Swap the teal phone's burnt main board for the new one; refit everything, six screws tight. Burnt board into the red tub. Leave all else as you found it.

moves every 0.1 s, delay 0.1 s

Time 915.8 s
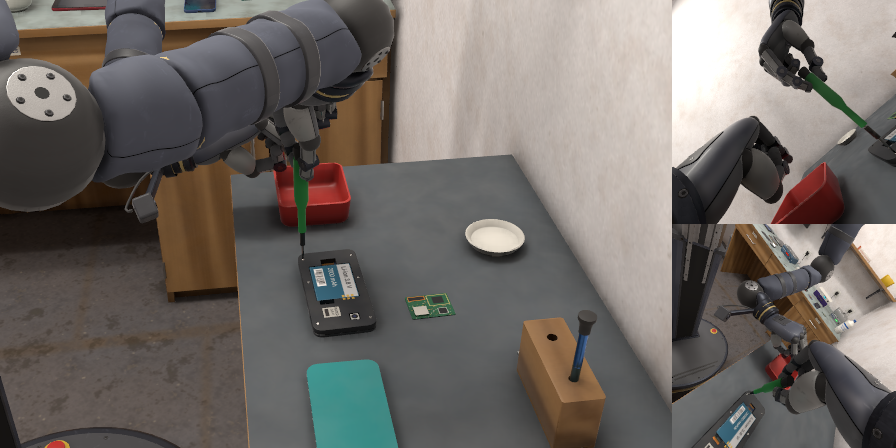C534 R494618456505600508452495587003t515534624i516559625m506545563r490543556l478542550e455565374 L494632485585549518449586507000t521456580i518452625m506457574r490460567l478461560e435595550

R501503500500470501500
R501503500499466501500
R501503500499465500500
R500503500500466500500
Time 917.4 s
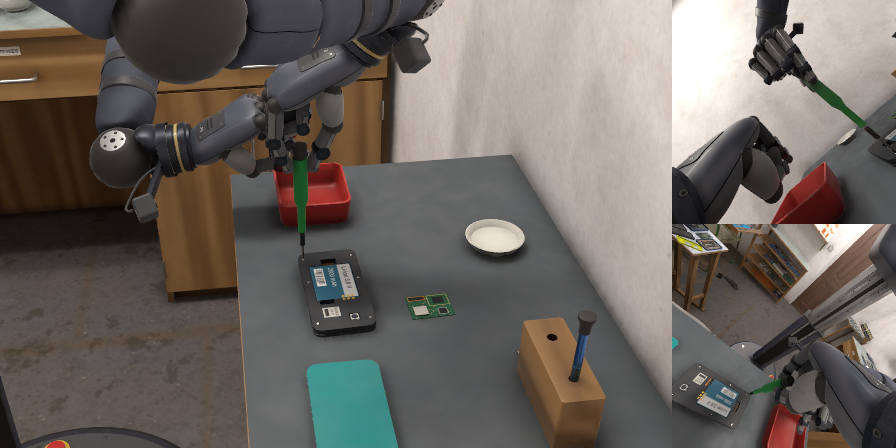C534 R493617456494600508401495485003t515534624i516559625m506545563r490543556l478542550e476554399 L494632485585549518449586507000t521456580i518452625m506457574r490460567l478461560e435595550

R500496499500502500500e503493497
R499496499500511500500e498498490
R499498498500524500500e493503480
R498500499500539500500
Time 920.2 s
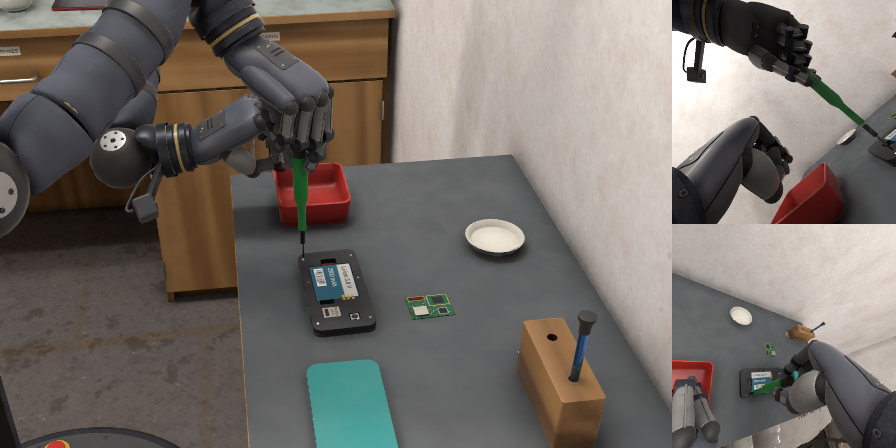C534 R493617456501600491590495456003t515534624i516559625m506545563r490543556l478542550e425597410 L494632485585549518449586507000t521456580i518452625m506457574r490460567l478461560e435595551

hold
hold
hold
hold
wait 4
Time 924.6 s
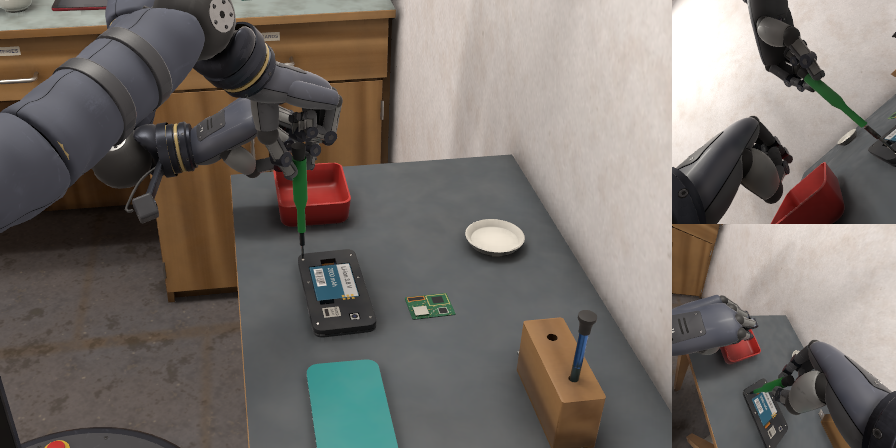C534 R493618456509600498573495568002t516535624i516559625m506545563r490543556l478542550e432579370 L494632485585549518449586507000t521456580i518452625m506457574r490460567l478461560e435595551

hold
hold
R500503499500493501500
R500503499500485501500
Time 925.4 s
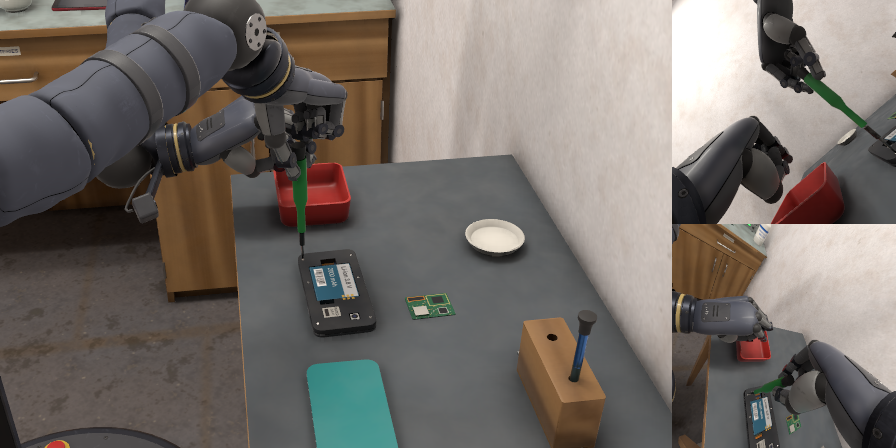C534 R493618456509600501545495589002t516535624i516559625m506545563r490543556l478542550e439570365 L494632485585549518449586507000t521456580i518452625m506457574r490460567l478461560e435595551

R500503499500465501500
R501503499500465501500
R501503499500466500500
R501503500500467500500
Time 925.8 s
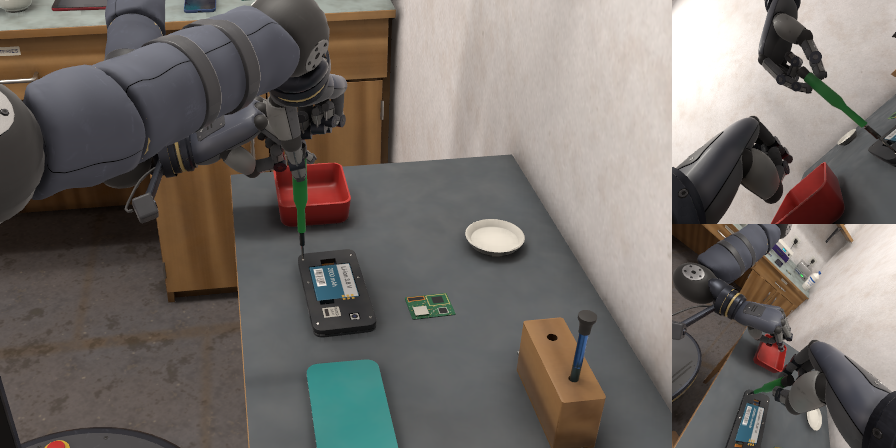C534 R493618456508600505496495600002t516535624i516559625m506545563r490543556l478542550e448563366 L494632485585549518449586507000t521456580i518452625m506457574r490460567l478461560e435595551

R500503500500473501500
R500503500500480501500
R500503499499489500500
hold
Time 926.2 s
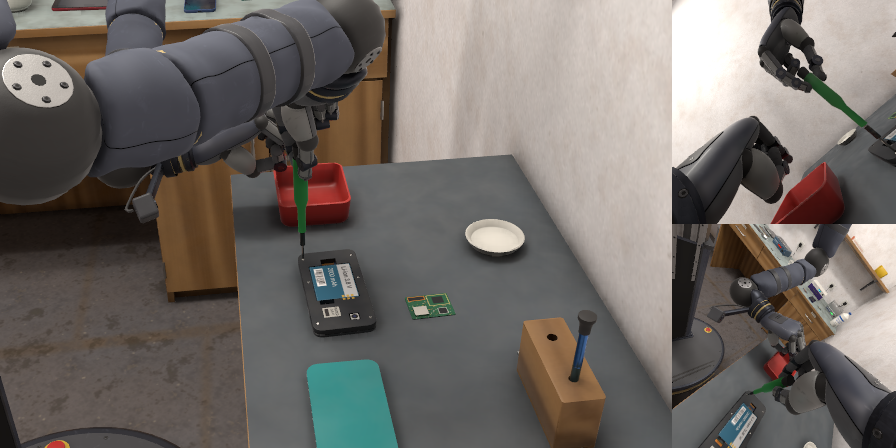C534 R494618456505600508456495590002t516535624i516559625m506545563r490543556l478542550e456562372 L494632485585549518449586507000t521456580i518452625m506457574r490460567l478461560e435595551

hold
R499503499500499501500
R500503500
hold
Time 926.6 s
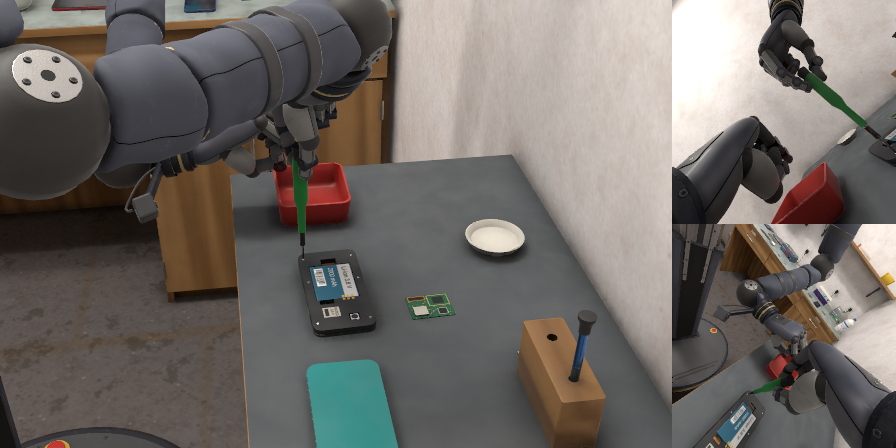C534 R493618456505600508455495589002t516535624i516559625m506545563r490543556l478542550e456562372 L494632485585549518449586507000t521456580i518452625m506457574r490460567l478461560e435595551

R500503500499499500500
R500503499499493500500
R500503499500486500500
R500503500500477500500
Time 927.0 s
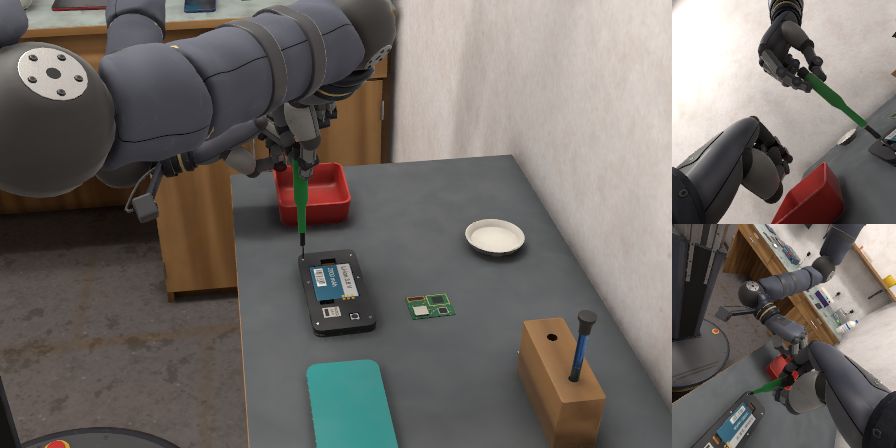C534 R494618456504600508449495586002t516535624i516559625m506545563r490543556l478542550e458562374 L494632485585549518449586507000t521456580i518452625m506457574r490460567l478461560e435595551

R500503500500469500500
R501503501499466500500
R501503501499466500500t500517494i503482493
R500502500499466500500
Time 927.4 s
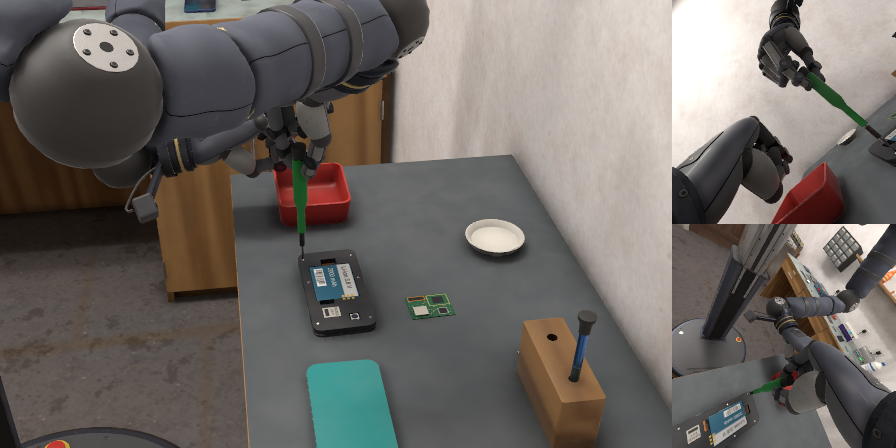C534 R494618456501600509417496556002t517535624i516559625m506545563r490543556l478542550e466561384 L494632485585549518449586507000t521456580i518452625m506457574r490460567l478461560e435595551

R500502500500465500500
R500502500500465500500e518491529
R500502500499467500500
R501502500499473500500
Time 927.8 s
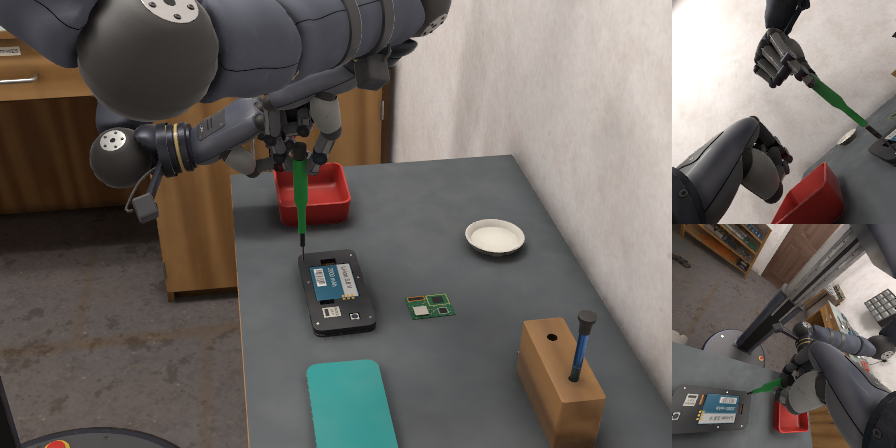C534 R493618456497600509401496515002t516535624i516559625m506545563r490543556l478542550e472558393 L494632485585549518449586507000t521456580i518452625m506457574r490460567l478461560e435595551

R500502500499480500500e510491516
R500502500499489500500
hold
hold
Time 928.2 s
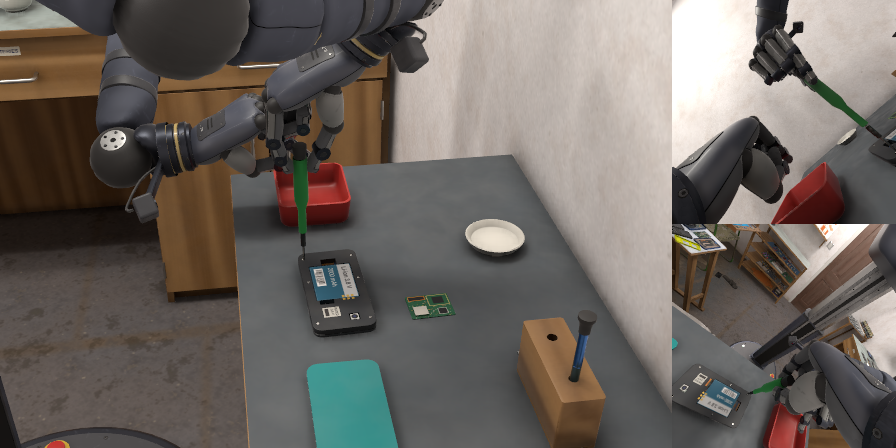C534 R493618457495600507401496485002t516535624i516559625m506545563r490543556l478542550e476555399 L494632485585549518449586507000t521456580i518452625m506457574r490460567l478461560e435595551

hold
R500501499
R500500499
R500498500
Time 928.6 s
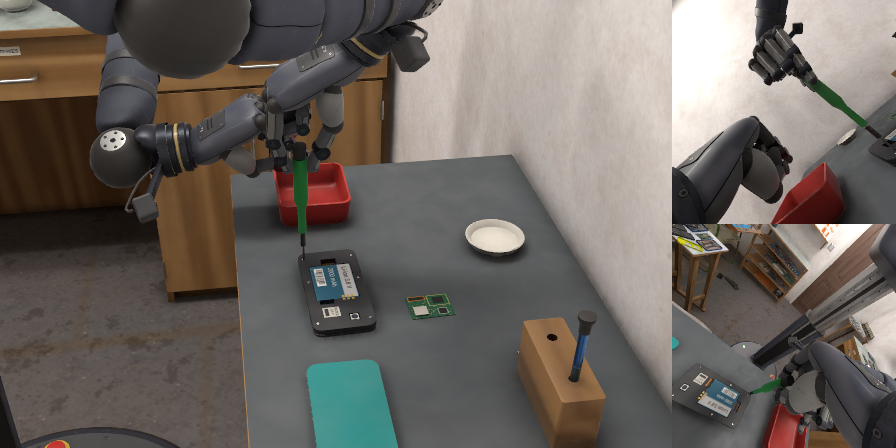C534 R493618456495600507401496485002t516535624i516559625m506545563r490543556l478542550e476555399 L494632485585549518449586507000t521456580i518452625m506457574r490460567l478461560e435595551

R500496500500501500500
R500496500500511500500
R500498499500524500500
R499500499501539500500
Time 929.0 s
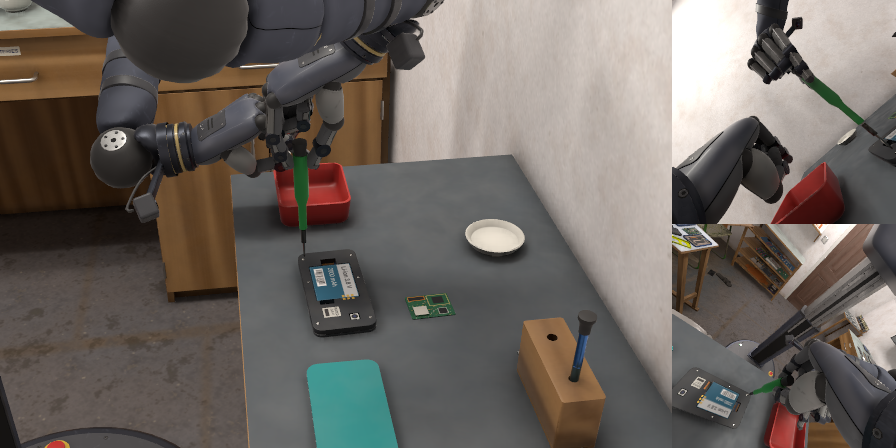C534 R494616456496600507400496503002t516535624i516559625m506545563r490543556l478542550e474555396 L494632485585549518449586507000t521456580i518452625m506457574r490460567l478461560e435595551

R499500499501550500500e478508458
R499500498500555500500
R499499499500556500500
R499499500500557499500
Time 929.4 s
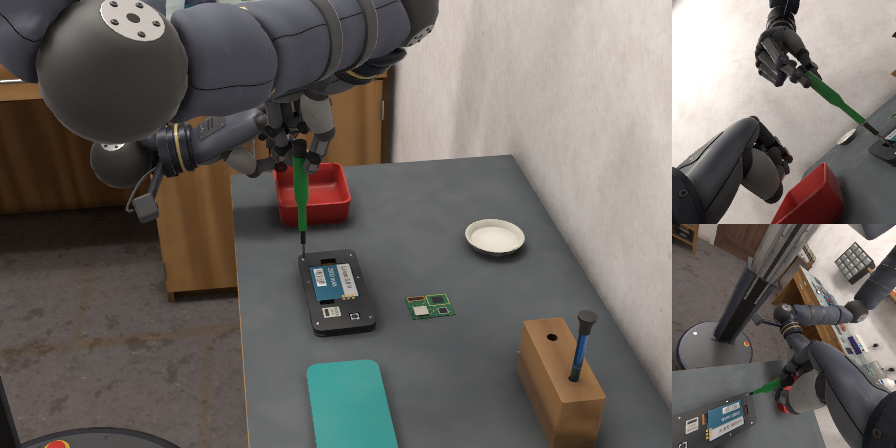C534 R494617456502600508430496572002t516535624i516559625m506545563r490543556l478542550e463559378 L494632484585549518449586507000t521456580i518452625m506457574r490460567l478461560e435595551

R499499501500556499500
R498500501501554499500
R498500501501552500500e459521482
R499500502501551500500e453538497
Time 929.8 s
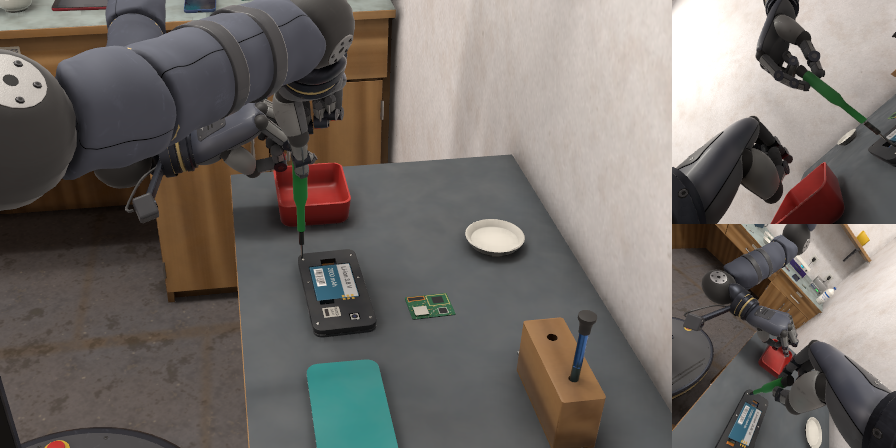C534 R493617456507600504494497600002t516535624i516559625m506545563r490543556l478542550e452561367 L494632485585549518449586507000t521456580i518452625m506457574r490460567l478461560e435595551

R499500501500550499500e456540507
R500500501500551498500
R501499502500554499500
R501499502500556499500
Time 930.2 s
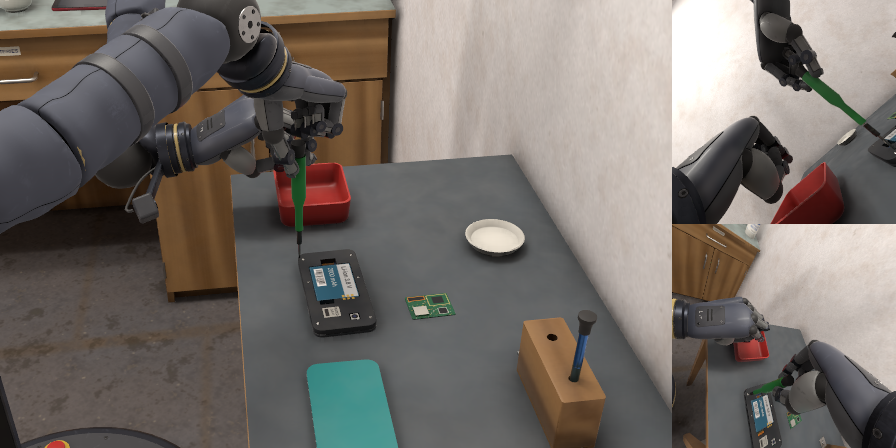C534 R493617456508600498571496570002t516535624i516559625m506545563r490543556l478542550e431580372 L494632485585549518449586507000t521456580i518452625m506457574r490460567l478461560e435595551

R501499501499557499500
R500500501499557499500
R500499502499557500500e490528569
R500499502498551500500e501517560
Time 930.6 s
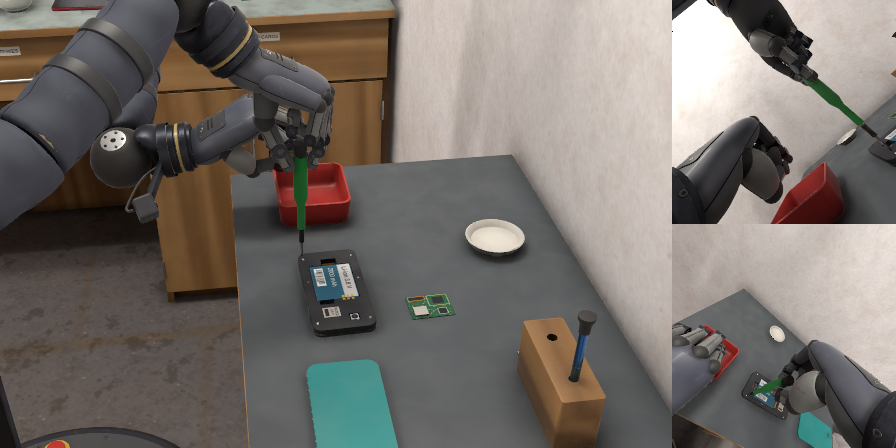C534 R493617456504600494600496505002t516535624i516559625m506545563r490543556l478542550e424592390 L494632485585549518449586507000t521456580i518452625m506457574r490460567l478461560e435595551

R500499501498540500500
R500500501499525500500
R500501500499511500500
R499501500499503500500
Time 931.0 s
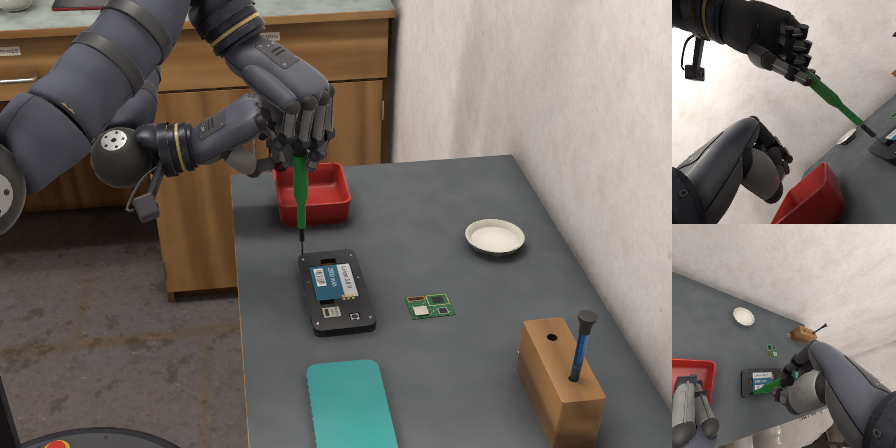C534 R493617456500600492590496456002t516535624i516559625m506545563r490543556l478542550e424597410 L494632485585549518449586507000t521456580i518452625m506457574r490460567l478461560e435595550

hold
hold
hold
hold
hold
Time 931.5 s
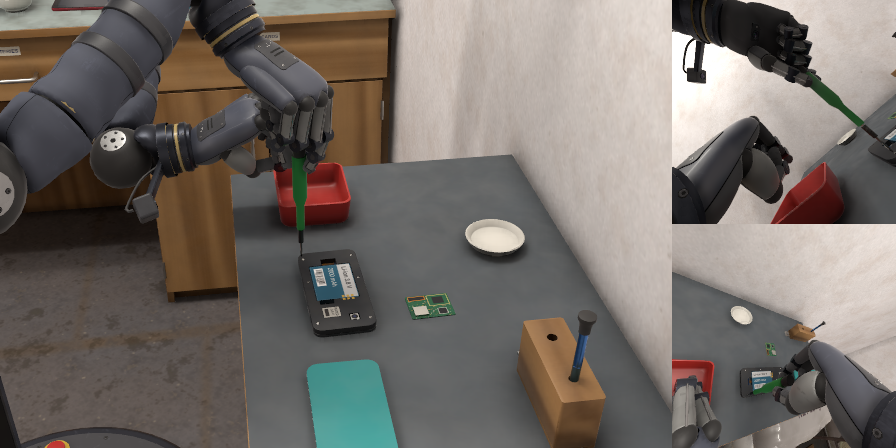C534 R493617456500600491589496455002t516535624i516559625m506545563r490543556l478542550e424597411 L494632485585549518449586507000t521456580i518452625m506457574r490460567l478461560e435595550

hold
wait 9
R501499499
hold
R501500499
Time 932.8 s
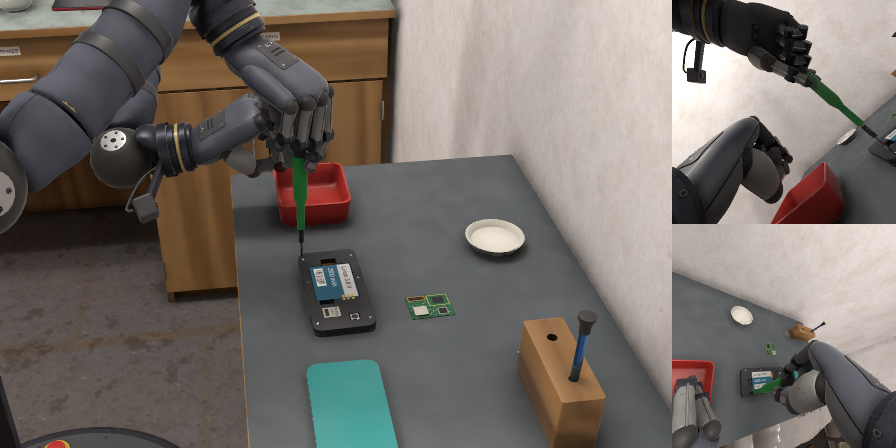C534 R493617456500600491589496456002t516535624i516559625m506545563r490543556l478542550e424597411 L494632485585549518449586507000t521456580i518452625m506457574r490460567l478461560e435595551

R500502499
R500503499
R500502500
R500501500
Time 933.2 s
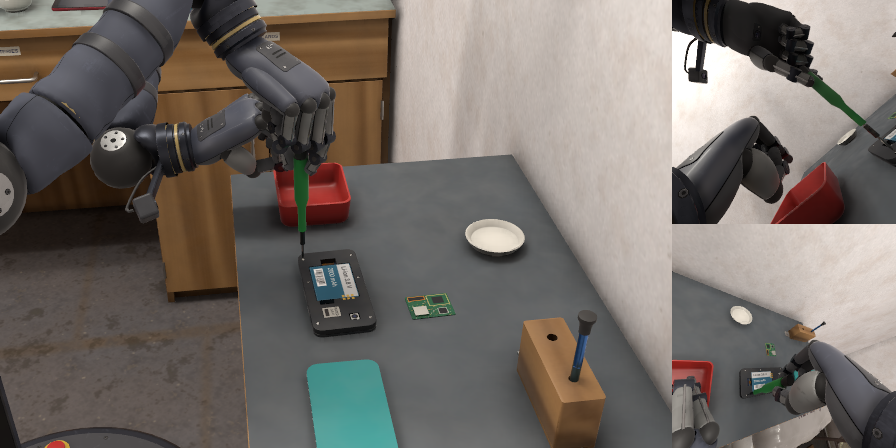C534 R493617456500600491590496456002t516535624i516559625m506545563r490543556l478542550e424597411 L494632485585549518449586507000t521456580i518452625m506457574r490460567l478461560e435595551

R500501500
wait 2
R500499500
R500497500
hold
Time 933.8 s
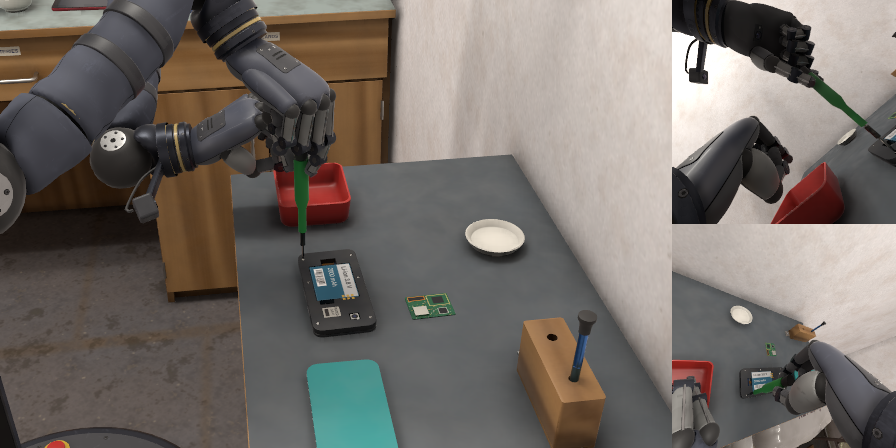C534 R493617456500600491589496456002t515535624i516559625m506545563r490543556l478542550e424597411 L494632485585549518449586507000t521456580i518452625m506457574r490460567l478461560e435595551

R500500500
hold
R499502500
R500502500
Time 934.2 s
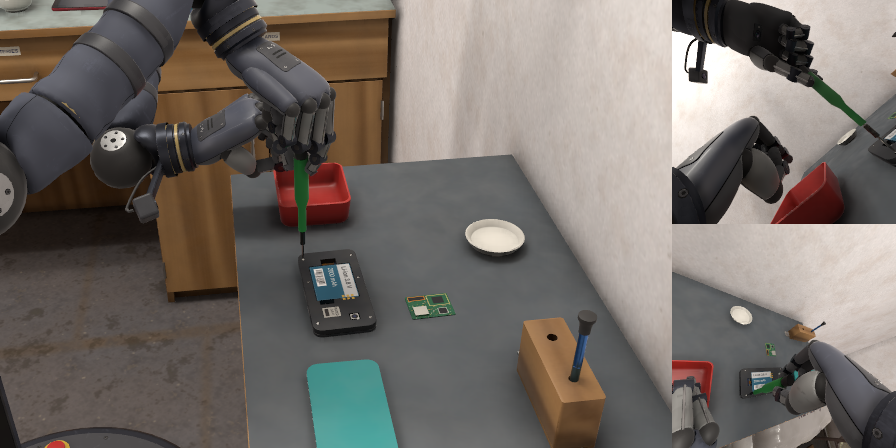C534 R494617456500600491589496456002t515535624i516559625m506545563r490543556l478542550e424597411 L494632485585549518449586507000t521456580i518452625m506457574r490460567l478461560e435595551

R500502500
hold
hold
R500499500
R500497500
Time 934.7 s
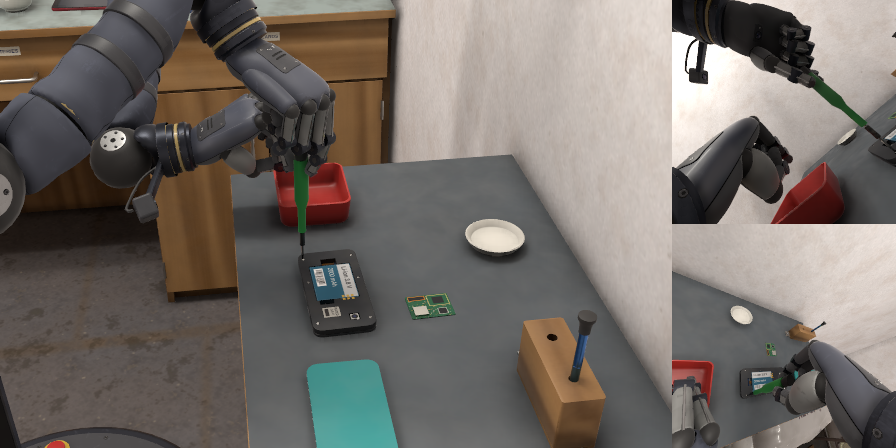C534 R493618456500600491589496456002t515535624i516559625m506545563r490543556l478542550e424597411 L494632485585549518449586507000t521456580i518452625m506457574r490460567l478461560e435595551

hold
R500500500
hold
R500502500
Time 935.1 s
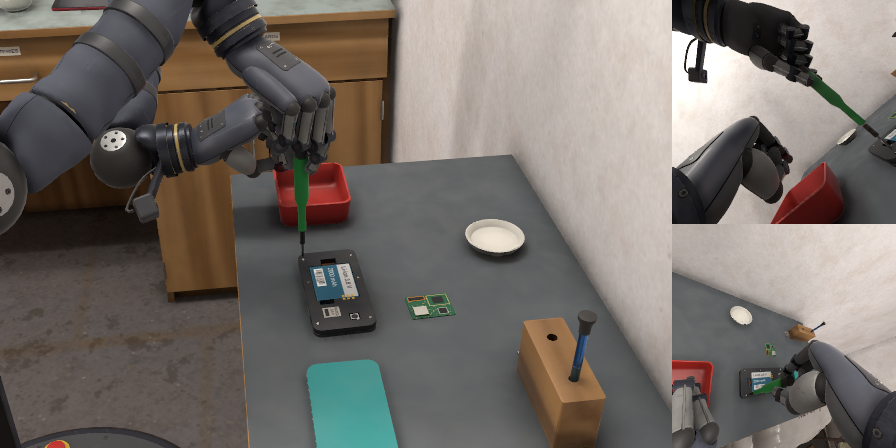C534 R494617456500600491589496456002t515535624i516559625m506545563r490543556l478542550e424597411 L494632485585549518449586507000t521456580i518452625m506457574r490460567l478461560e435595551

R500502500
hold
R500501500
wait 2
R500499500e503499498
R500497500
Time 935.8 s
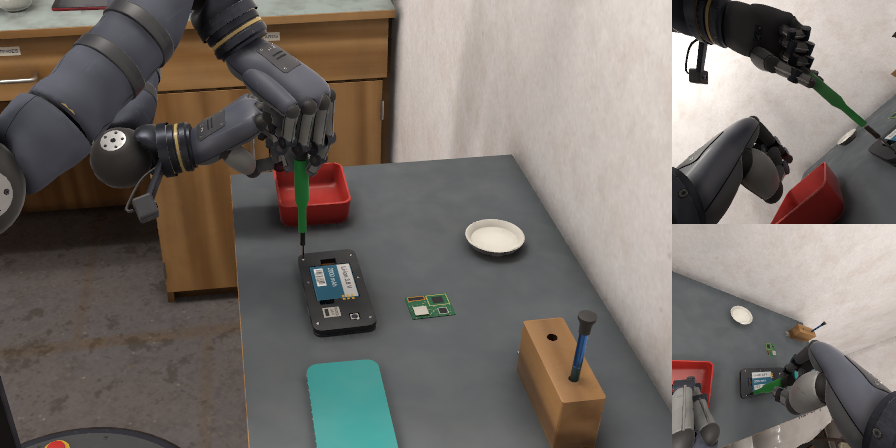C534 R494618456500600491589496456002t515535624i516559625m506545563r490543556l478542550e424597411 L494632485585549518449586507000t521456580i518452625m506457574r490460567l478461560e435595551

hold
R500500500
R499502500
R499502500
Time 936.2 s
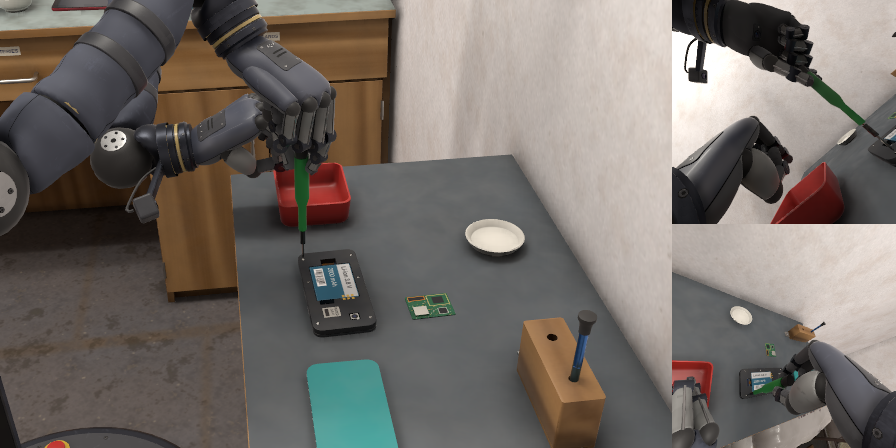C534 R494617456500600491590496456002t515535624i516559625m506545563r490543556l478542550e425597410 L494632485585549518449586507000t521456580i518452625m506457574r490460567l478461560e435595550

R500502500
hold
R500501500
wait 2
R500499500
R500497500
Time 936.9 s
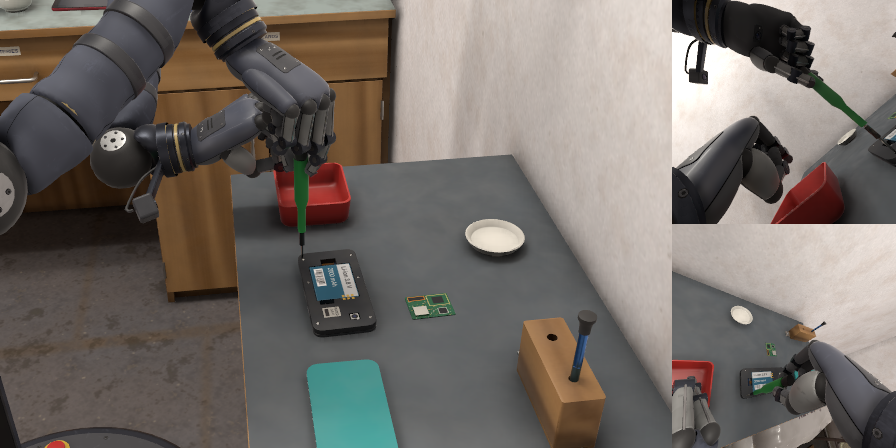C534 R493618456500600491589496456002t515535624i516559625m506545563r490543556l478542550e425597410 L494632485585549518449586507000t521456580i518452625m506457574r490460567l478461560e435595550

hold
R500500500
R500502500
R500502500
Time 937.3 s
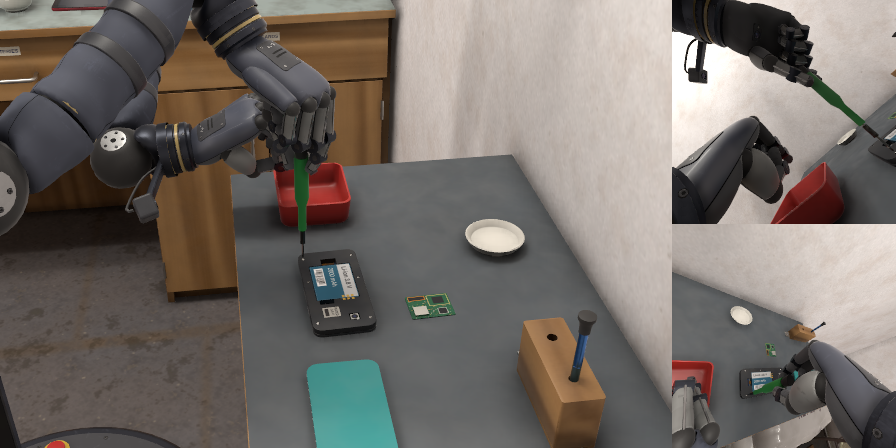C534 R494617456500600491589496456002t515535624i516559625m506545563r490543556l478542550e425597410 L494632485585549518449586507000t521456580i518452625m506457574r490460567l478461560e435595550

R500501500
R500501500
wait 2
R500502500
hold
R500503500
R499503500500499500500
R499503499500493500500
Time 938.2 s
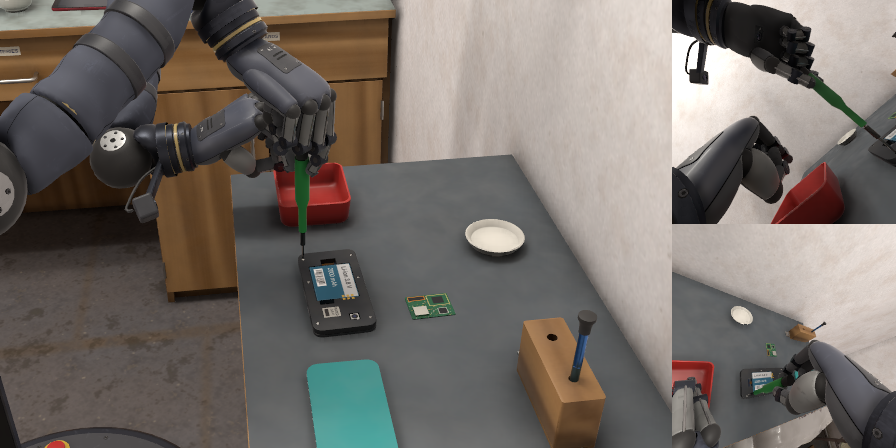C534 R494618456501600491590495456002t515535624i516559625m506545563r490543556l478542550e424597410 L494632485585549518449586507000t521456580i518452625m506457574r490460567l478461560e435595550

R499503499500486500500
R499503499500477501500
R500503499500469501500e502491461
R500503499500466500500
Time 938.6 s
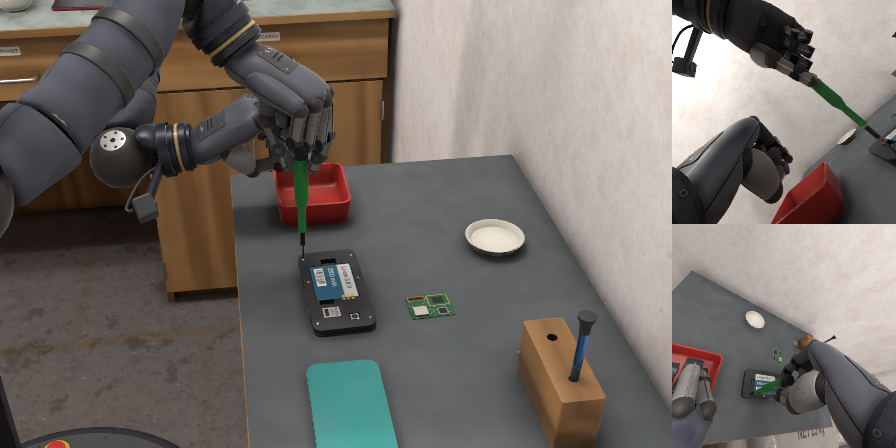C534 R493618456503600491598496480002t515535624i516559625m506545563r490543556l478542550e424596404 L494632485585549518449586507000t521456580i518452625m506457574r490460567l478461560e435595550

R500503499500466500500
R499503499500466501500
R499503500500466501500
R500503500500465500500e512476461
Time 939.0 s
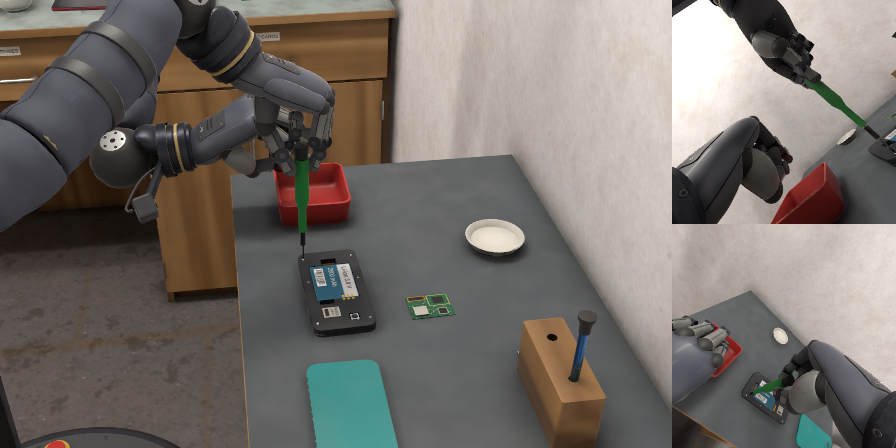C534 R494618456506600493596496529002t515535624i516559625m506545563r490543556l478542550e426591387 L494632485585549518449586507000t521456580i518452625m506457574r490460567l478461560e435595550

R500503499501467500500
R500503498501473501500
R500503499500480501500
R500502500500489500500
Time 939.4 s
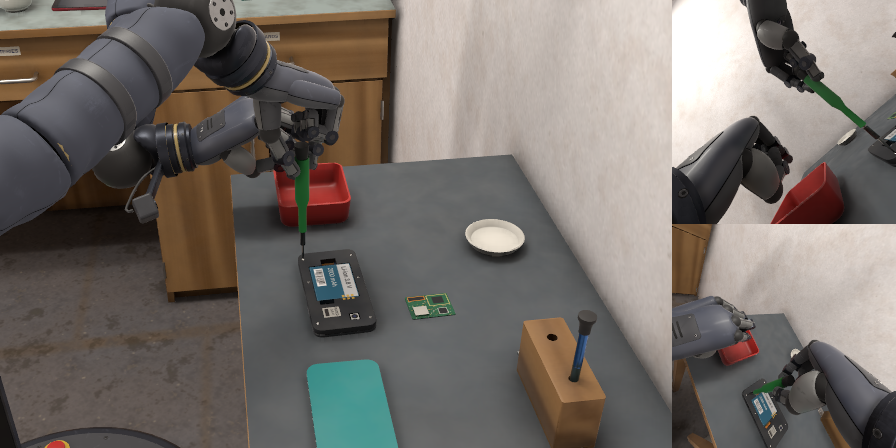C534 R494618456509600497575495566002t515535624i516559625m506545563r490543556l478542550e431581373 L494632485585549518449586507000t521456580i518452625m506457574r490460567l478461560e435595550

R499502500
hold
hold
R500503499500493501500t503517495i503481493
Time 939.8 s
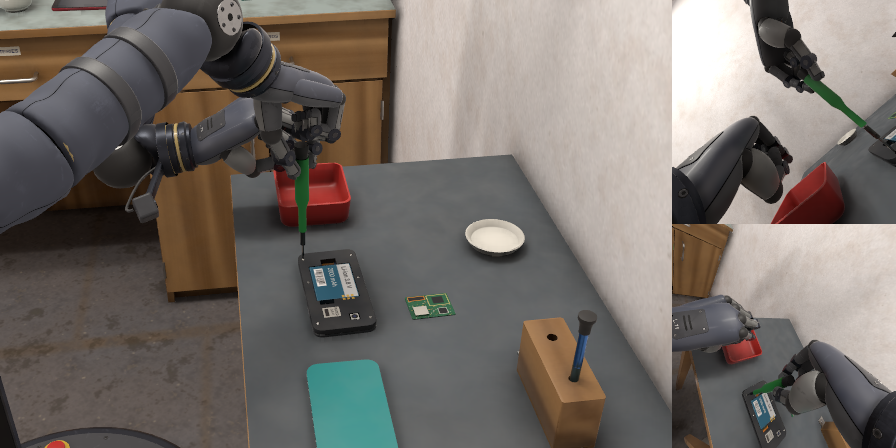C534 R494618456509600498571495571002t515535624i516559625m506545563r490543556l478542550e432579371 L494632485585549518449586507000t521456580i518452625m506457574r490460567l478461560e435595550

R500503499500485501500
R500503499500476500500
R500503500500469500500
R501503499500467501500
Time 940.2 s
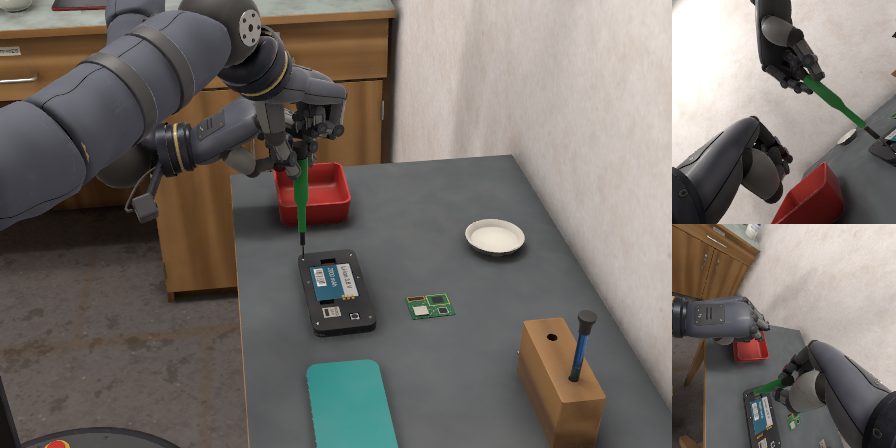C534 R494618456510600500550495587002t516535624i516559625m506545563r490543556l478542550e436574368 L494632485585549518449586507000t521456580i518452625m506457574r490460567l478461560e435595550

R501503499500466501500
R500503499500466500500
R500503499500466500500
R500503500500466501500
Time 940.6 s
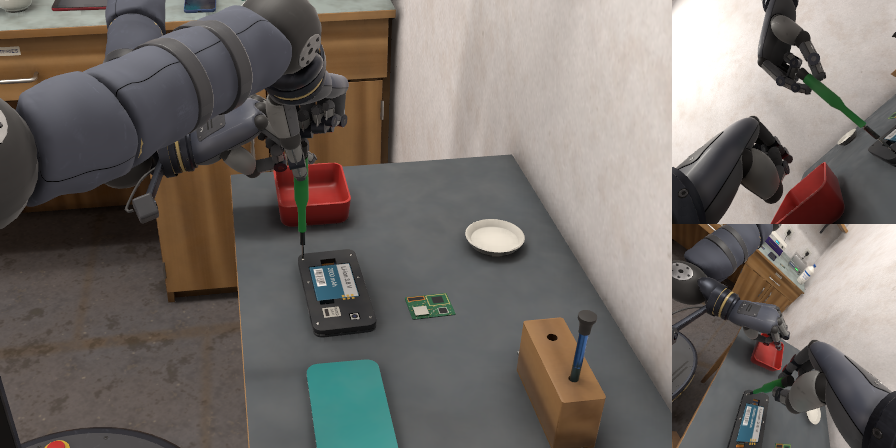C534 R494618456509600504503496600002t516534624i516559625m506545563r490543556l478542550e445566365 L494632485585549518449586507000t521456580i518452625m506457574r490460567l478461560e435595550

R500503500500466501500
R500503500500472500500
R500503500500480500500
R499503499500489501500
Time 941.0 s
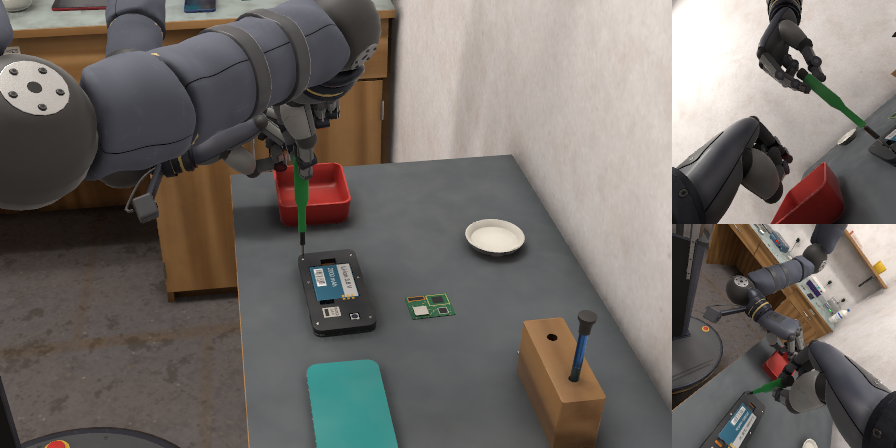C534 R494618457506600507461496592003t516534624i516559625m506545563r490543556l478542550e454563371 L494632485585549518449586507000t521456580i518452625m506457574r490460567l478461560e435595550

R499503499
hold
hold
R500503500499493500500
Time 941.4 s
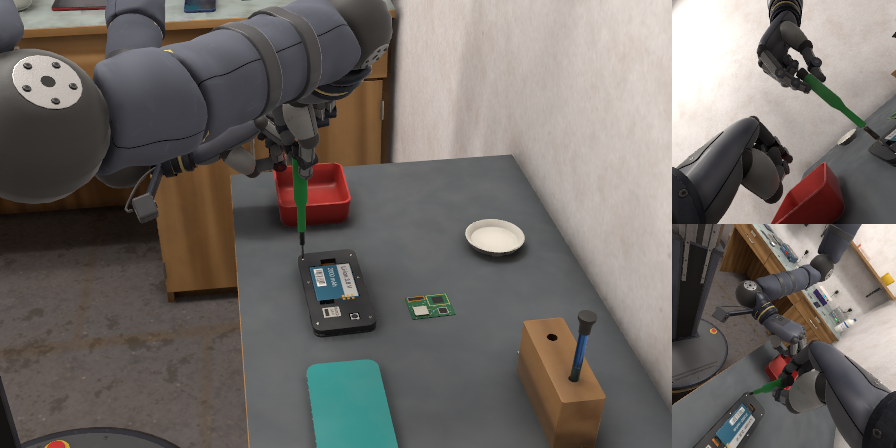C534 R493618456505600508455495589003t516534624i516559625m506545563r490543556l478542550e455563373 L494632485585549518449586507000t521456580i518452625m506457574r490460567l478461560e435595550

R500503500499485500500
R500503500500476500500
R500503500500469500500
R501503500500466500500
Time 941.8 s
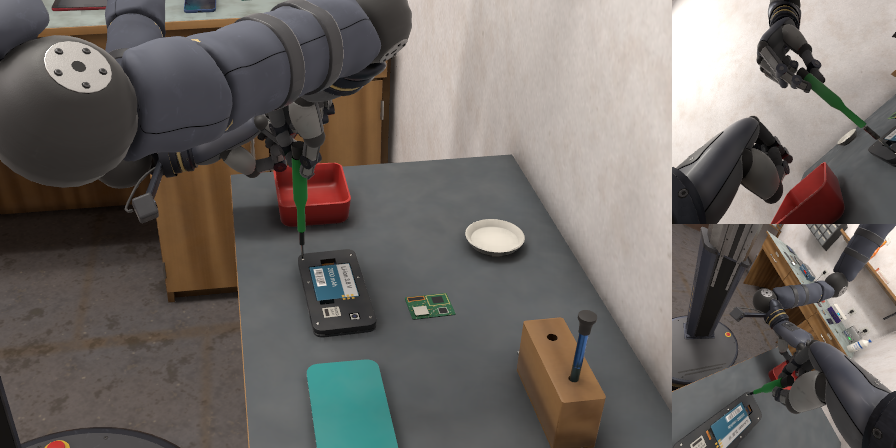C534 R493618457503600509429496570003t516534624i516559625m506545563r490543556l478542550e461562379 L494632485585549518449586507000t521456580i518452625m506457574r490460567l478461560e435595550

R501503500499466500500
R500503500499466500500
R499503499499466500500
R500503499500465501500
